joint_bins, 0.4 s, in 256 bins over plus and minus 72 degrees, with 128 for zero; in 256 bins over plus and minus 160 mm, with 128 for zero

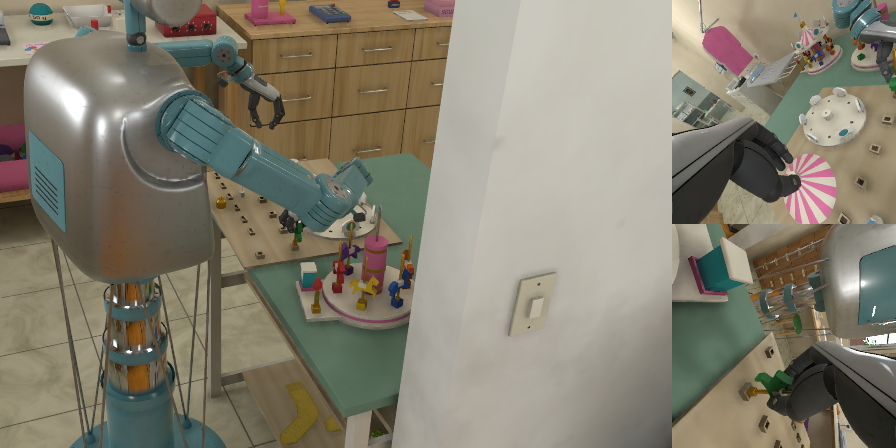R joints 55 17 -67 62 101 -83 -144, 425 -26 76, 14 52 -84, -97 25 0, 7, tips 15 35 124, 21 57 126, 4 57 126. L joints 54 56 -51 99 70 -58 -1, 527 271 219, 4 0 -100, -81 58 -3, 18, tips 15 -30 124, 21 -63 125, 4 -63 125. Torso joints 392. Base. Camera -609 -1416 1084, 56 67 -50, 79 -61 7

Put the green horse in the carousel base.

128 148 135 160 128 139 160 0 128 128 128 128 127 128 128 128 128 128 128 128 128 128 128 128 49 128 128 128 128 128 128 128 128 128 128 128 128 128
